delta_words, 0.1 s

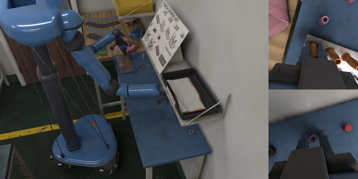R 251 1175 1078, 50 86 7, 13 0 -99, 32. L -121 1160 1709, 25 96 11, 39 0 -92, 20. Base. Camera 1196, -3 68 74, 100 4 0

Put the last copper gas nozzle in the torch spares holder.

R tipaway 0 L near 1 close 20 B500500500
